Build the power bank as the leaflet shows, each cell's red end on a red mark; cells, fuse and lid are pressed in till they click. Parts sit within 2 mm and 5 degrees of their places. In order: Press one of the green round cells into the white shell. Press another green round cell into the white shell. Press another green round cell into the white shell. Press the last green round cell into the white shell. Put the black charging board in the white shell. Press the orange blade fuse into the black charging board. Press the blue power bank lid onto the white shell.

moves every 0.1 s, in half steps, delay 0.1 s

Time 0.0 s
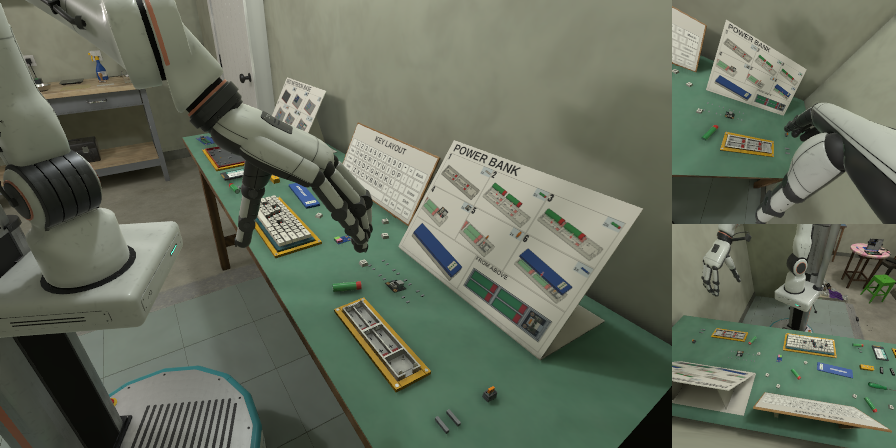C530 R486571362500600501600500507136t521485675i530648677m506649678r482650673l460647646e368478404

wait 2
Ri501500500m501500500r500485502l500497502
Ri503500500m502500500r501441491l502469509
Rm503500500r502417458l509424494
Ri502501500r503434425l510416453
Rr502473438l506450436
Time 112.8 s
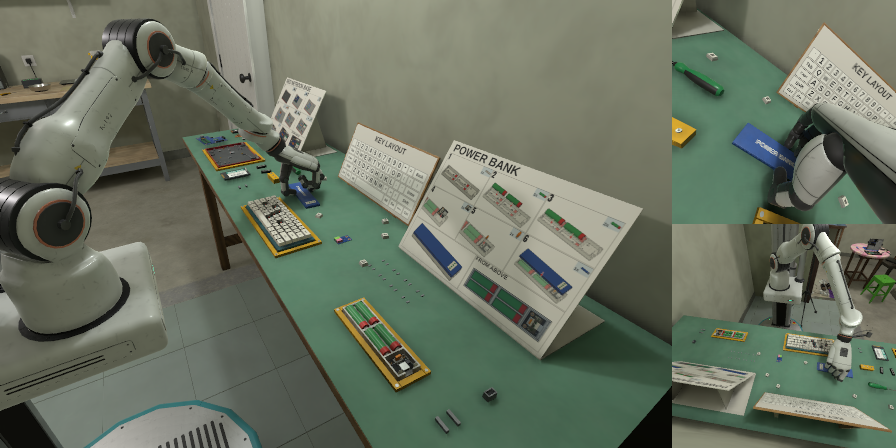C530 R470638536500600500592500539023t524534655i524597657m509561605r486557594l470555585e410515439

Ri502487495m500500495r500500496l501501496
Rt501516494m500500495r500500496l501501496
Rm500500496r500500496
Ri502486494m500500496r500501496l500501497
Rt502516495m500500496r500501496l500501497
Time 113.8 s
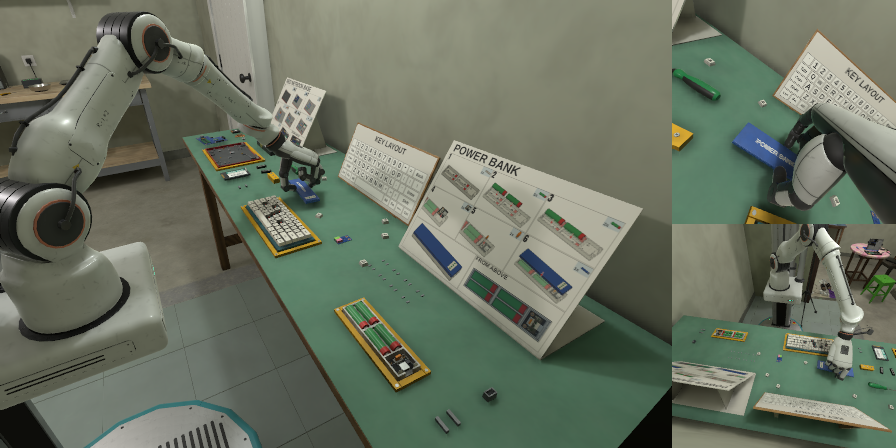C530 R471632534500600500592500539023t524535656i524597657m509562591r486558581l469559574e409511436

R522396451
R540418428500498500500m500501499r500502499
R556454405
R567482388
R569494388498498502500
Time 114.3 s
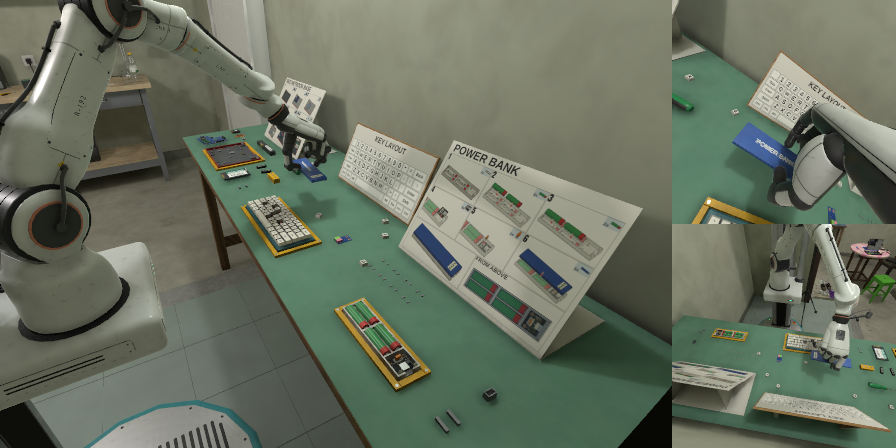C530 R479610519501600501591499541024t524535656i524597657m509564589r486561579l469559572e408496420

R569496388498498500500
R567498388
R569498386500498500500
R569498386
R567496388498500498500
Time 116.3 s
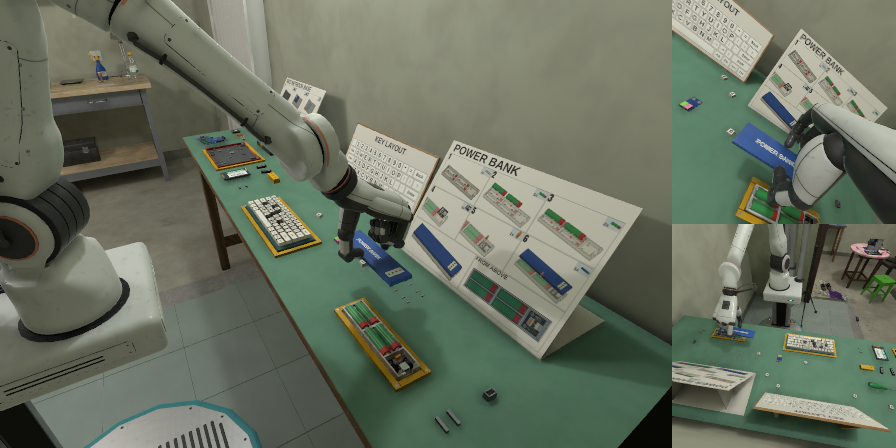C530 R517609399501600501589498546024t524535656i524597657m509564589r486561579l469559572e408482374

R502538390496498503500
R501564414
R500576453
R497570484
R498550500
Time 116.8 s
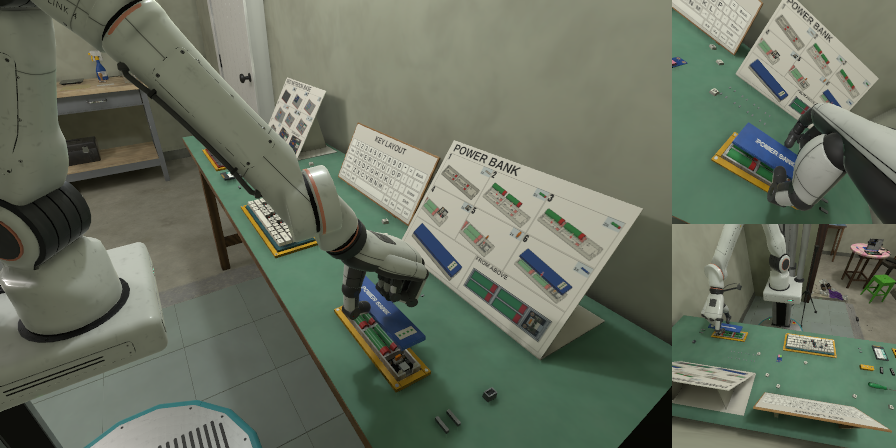C530 R518621374500600501588500547024t524535656i524597657m509564589r486561579l469559572e418485366

R498530502
R498512502
hold
hold
hold
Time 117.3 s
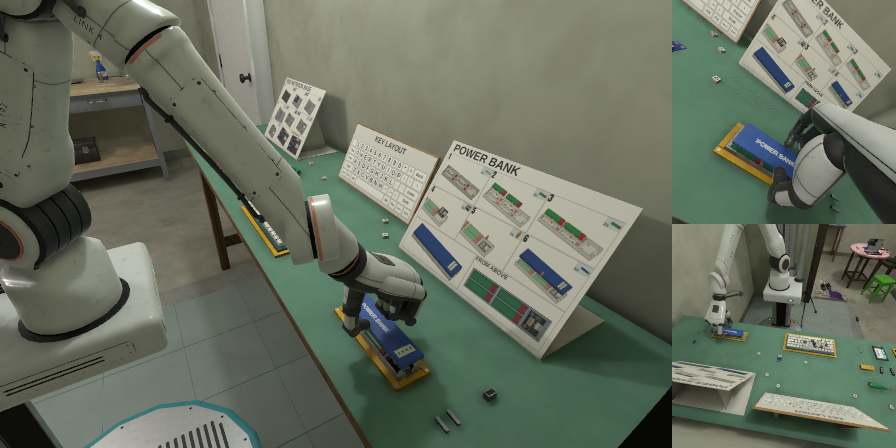C530 R518629374500600500588500547024t524535656i524597657m509564589r486561579l469559572e423488366

R498500500
hold
hold
R498498500
R498498500500498500500
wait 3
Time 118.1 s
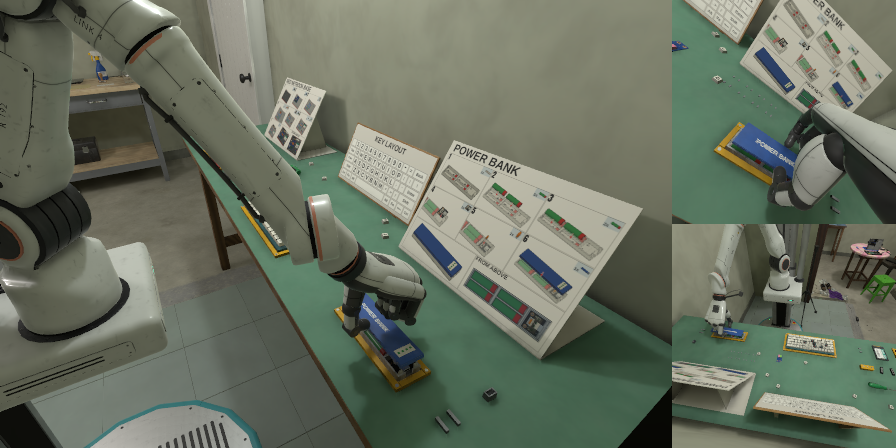C530 R518629374500600500588500548024t524535656i524597657m509564589r486561579l469559572e423488366

Rt500516494
R498498502
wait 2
R498500500
R496502503502500500500
R494506503504500501500
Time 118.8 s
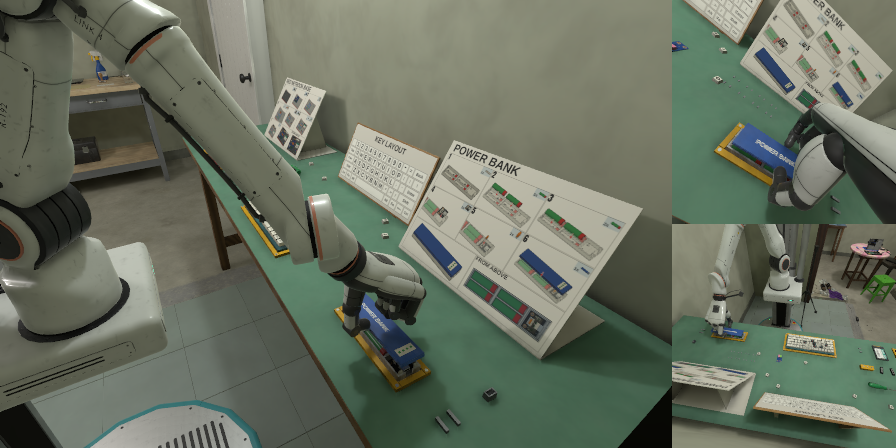C530 R518629374500600500588500548024t524535656i524597657m509564589r486561579l469559572e423488366

R494508503505500503500
R496508503504500501500
R496508503502500502500
R496508503
R498510500
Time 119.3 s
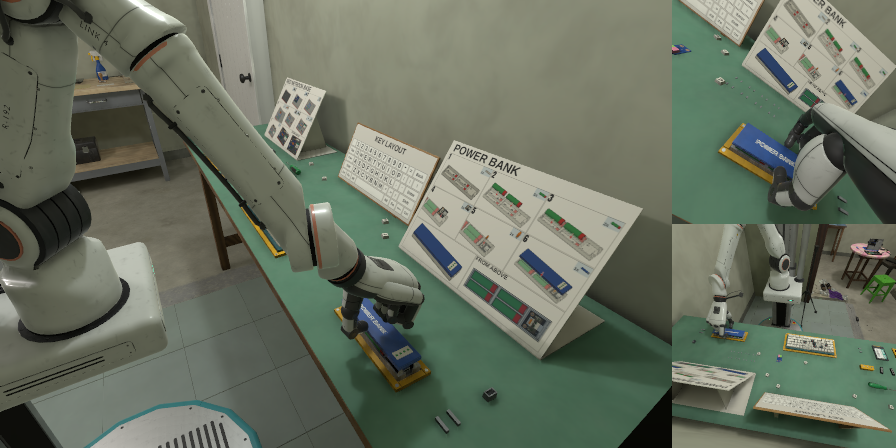C530 R517631375498600503588500548024t524535656i524597657m509564589r486561579l469559572e425489365

R498510500
R498510500
R498510500
R498510500
R498498500
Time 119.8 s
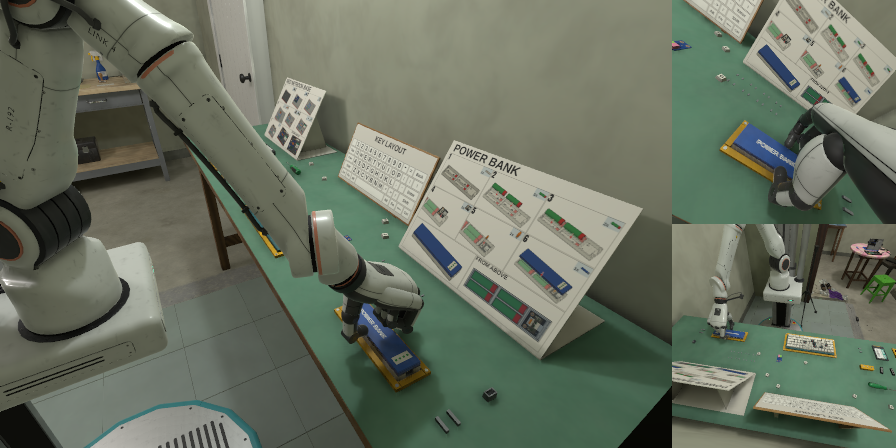C530 R517634375498600503588500548024t523535655i524597656m509564589r486561579l469559572e427490365

hold
hold
hold
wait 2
R498508500
R498516500t502520492i503483493
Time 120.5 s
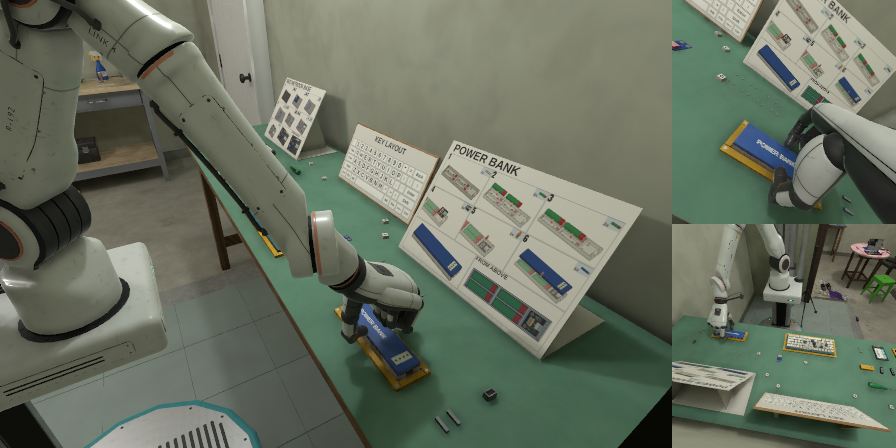C530 R517634375498600503588500548024t523535655i524597656m509564589r486561579l469559572e427490365

R498522500500500500500t502521492i503482493
R496528501
R496528499
hold
hold
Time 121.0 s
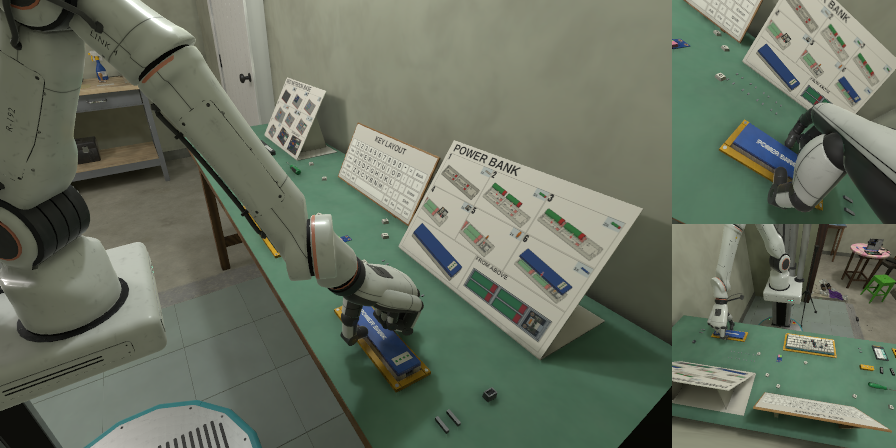C530 R517635375500600503588499548025t523534654i524597655m509564589r486561579l469559572e428491364

R496512501t501511498i501490498
R496500501t500500501i500499500
R496496501t500499500i500501500
R496494501t500498499i500502499
R498484500t500497501i500503500
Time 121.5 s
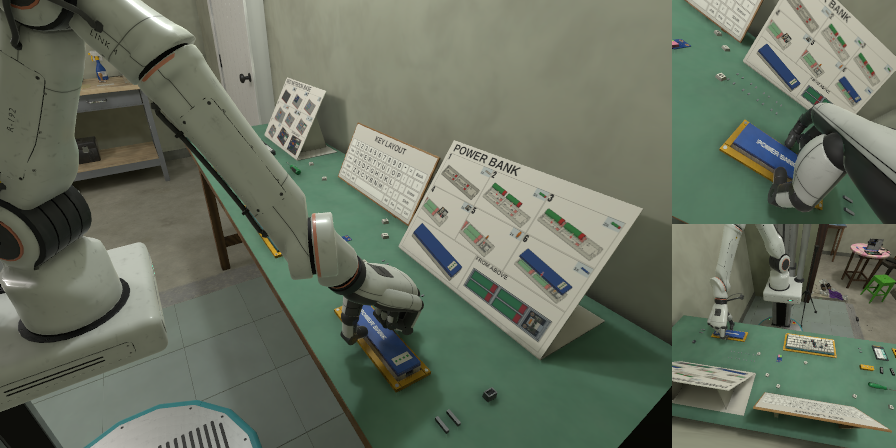C530 R517634375499600503588500548025t523534654i524597656m509564589r486561579l469559572e427490365

R498472498498500498500t499496505i499504504m500499503r500499502l500499502
R491452496t498494511i498507511m500499508l500500504
R480436491498500498500t496496509i498506510m500499508r500497508l501497507
R469420483t496498505m500500509r500498505l501499504
R460416479t500499502m500499507r500496506l501498506
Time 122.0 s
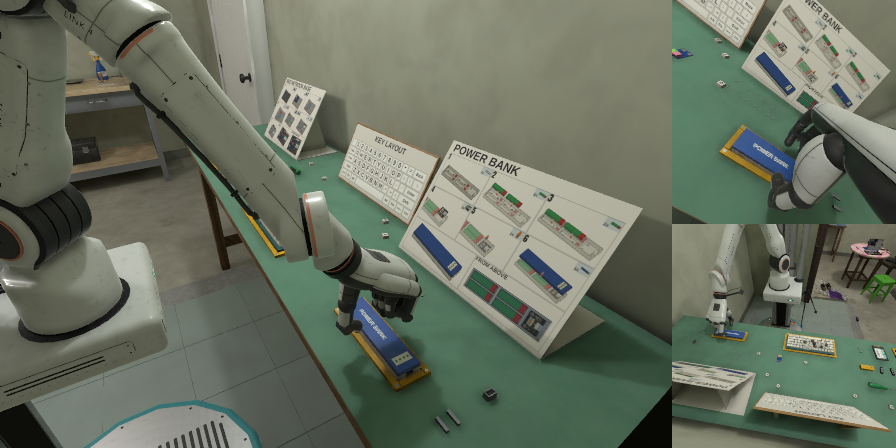C530 R515625375500600502588499548036t521527664i522606666m509563596r486559584l469558577e419486366

R462422480m500499506r500498505l501498504
R469440483t502499500m500499504l501498504
R479458487r500500503l501500502
R486474492r500501502l500500502
R493488497i500501500r500501502
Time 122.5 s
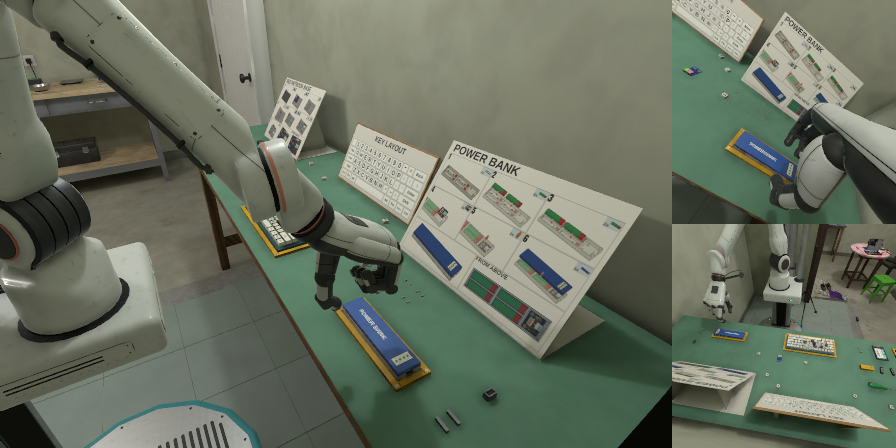C530 R507607370501600501588499548037t521526666i522607667m509562605r486556592l470555584e401480368

hold
hold
R498500500
hold
hold
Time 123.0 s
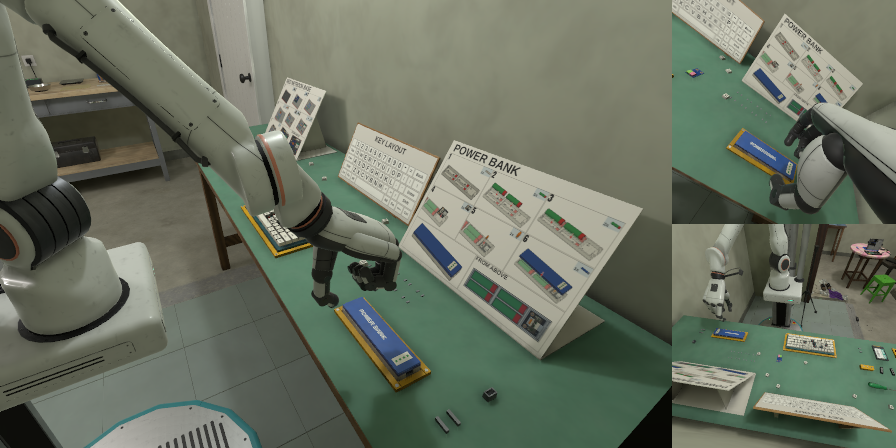C530 R506606370500600501588500548037t521526666i521607667m509562605r486557593l469555585e400480368

hold
hold
hold
hold
hold
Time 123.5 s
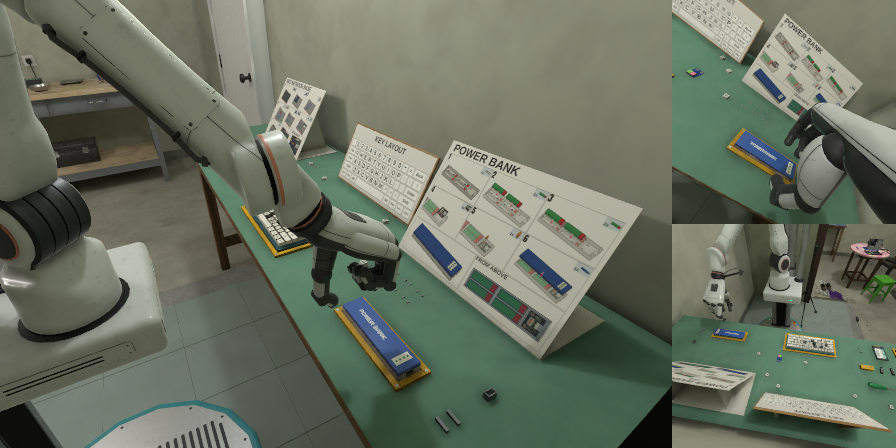C530 R506606370499600501588500548037t521526666i521607667m509562605r486557593l469555585e400480368

hold
hold
hold
hold
hold
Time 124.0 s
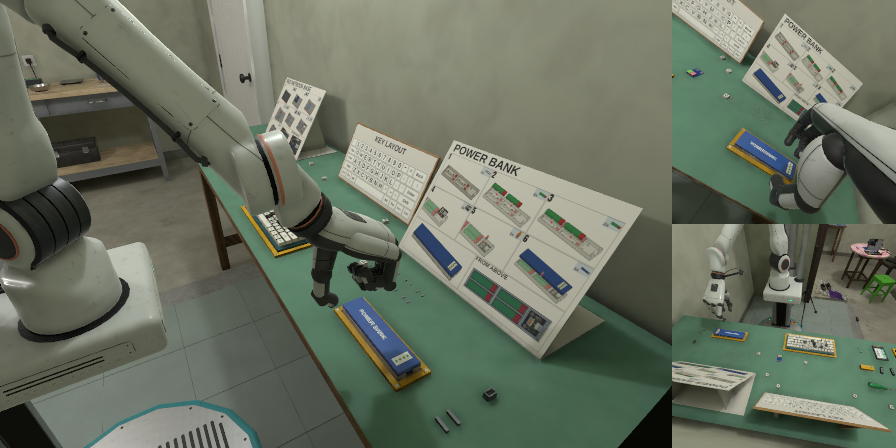C530 R506606370499600501588500548037t521526666i521607667m509562605r486557593l469555585e400480368

done
